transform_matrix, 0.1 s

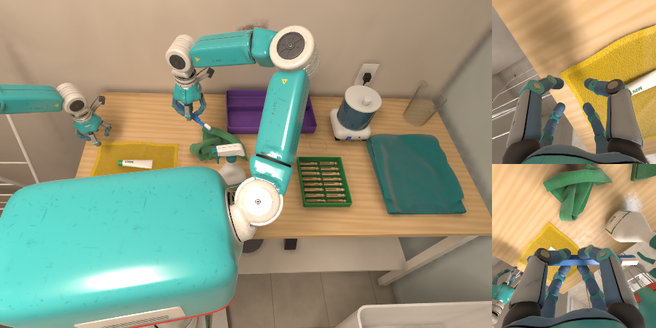R 429 -150 272, 0 0 -100, -99 16 0, 18, tips 0 -16 123, 17 0 122, 0 16 123, -17 0 123. L 531 183 85, 13 -3 -99, 17 -98 5, 45, tips 0 29 123, 29 0 123, 0 -29 123, -29 0 123. Base. Camera -244 -152 992, 54 -16 -83, -18 -98 7
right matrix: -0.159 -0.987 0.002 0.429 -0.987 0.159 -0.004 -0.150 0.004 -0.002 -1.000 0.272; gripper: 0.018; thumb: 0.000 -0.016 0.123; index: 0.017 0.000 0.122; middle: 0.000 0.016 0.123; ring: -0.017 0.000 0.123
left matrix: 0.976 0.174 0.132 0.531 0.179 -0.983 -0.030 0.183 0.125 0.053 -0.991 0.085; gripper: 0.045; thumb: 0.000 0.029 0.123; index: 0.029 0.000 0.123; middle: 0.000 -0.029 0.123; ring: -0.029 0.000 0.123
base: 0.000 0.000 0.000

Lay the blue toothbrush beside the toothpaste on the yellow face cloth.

right matrix: -0.008 -1.000 0.005 0.425 -1.000 0.008 -0.001 -0.109 0.001 -0.005 -1.000 0.244; gripper: 0.004; thumb: 0.000 -0.004 0.117; index: 0.004 -0.003 0.115; middle: -0.002 0.001 0.115; ring: -0.001 -0.003 0.115
left matrix: 0.935 0.316 0.160 0.542 0.325 -0.945 -0.034 0.184 0.140 0.083 -0.987 0.082; gripper: 0.046; thumb: 0.000 0.030 0.123; ring: -0.030 0.000 0.123
